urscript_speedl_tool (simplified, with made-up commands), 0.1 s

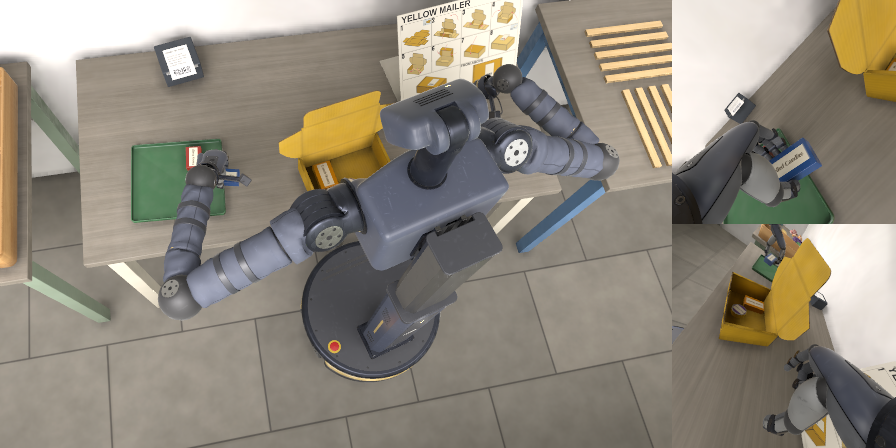R 409 1356 835, 1 100 -2, -99 1 16, 49, tips 15 3 125, 15 90 126, 6 44 74, -10 40 66, -21 39 60. L -229 1419 664, 0 100 0, -3 0 -100, 39, tips 15 -18 124, 21 -72 126, 4 -73 125, -13 -73 122, -27 -90 109. Base. Camera 1534, 6 94 35, 100 -6 0

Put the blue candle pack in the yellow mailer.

right: speedl(in_tool([0.000, 0.000, 0.000, 0.00, 0.00, 0.00]), a=5)
right: rq_move(126)
right: set_thumb([0.000, 0.000, 0.000])
right: set_index([0.000, 0.000, 0.000])
right: set_middle([0.000, 0.000, 0.000])
right: set_ring([0.000, 0.000, 0.000])
right: set_little([0.000, 0.000, 0.000])
left: speedl(in_tool([0.099, 0.025, -0.013, 0.01, -0.02, 0.73]), a=5)
left: rq_move(190)
left: set_thumb([0.000, 0.000, 0.000])
left: set_index([0.000, 0.000, 0.000])
left: set_middle([0.000, 0.000, 0.000])
left: set_ring([0.000, 0.000, 0.000])
left: set_little([0.000, 0.000, 0.000])
set_base([0.000, 0.000, 0.00])
